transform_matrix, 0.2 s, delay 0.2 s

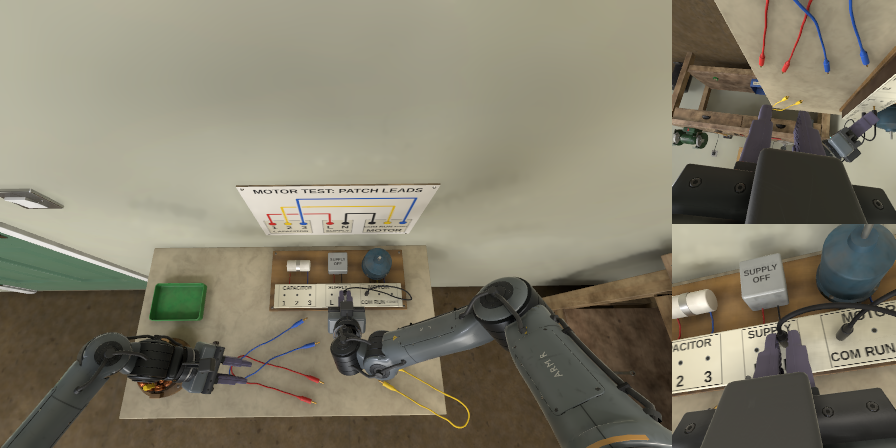R 345 -26 903, 71 1 -71, 1 -100 -1, 10. L 158 223 989, -15 -69 -71, 98 -21 0, 26. Base. Head 0 69. Camera 216 0 1806, 36 0 -93, 0 -100 0
right matrix: 0.707 0.005 0.708 0.345 -0.003 -1.000 0.010 -0.026 0.708 -0.009 -0.707 0.903; gripper: 0.010
left matrix: 0.148 0.978 -0.146 0.158 0.692 -0.207 -0.691 0.223 -0.707 0.001 -0.708 0.989; gripper: 0.026
base: 0.000 0.000 0.000
head: -0.001 1.199

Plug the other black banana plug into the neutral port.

right matrix: 0.709 0.006 0.705 0.344 -0.003 -1.000 0.011 -0.026 0.705 -0.010 -0.709 0.891; gripper: 0.000
left matrix: 0.147 0.978 -0.146 0.158 0.692 -0.207 -0.691 0.222 -0.707 0.001 -0.708 0.989
head: 0.001 1.199
